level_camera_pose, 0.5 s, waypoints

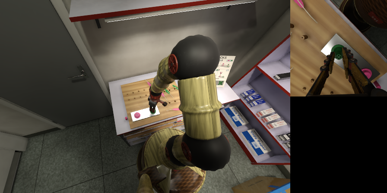R 70 831 388, 1 100 0, -48 0 -88, 24. Camera 902, 0 85 52, 100 0 0
R517708347501600500452500412024

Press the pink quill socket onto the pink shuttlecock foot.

R516703347500600500451500413029
